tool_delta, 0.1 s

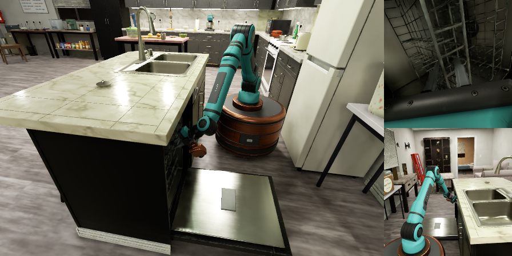R -87 618 832, -77 63 13, 62 78 -11, 23. Camera 1131, 1 52 85, 100 -2 0

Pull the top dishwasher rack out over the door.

R500547446501500500477
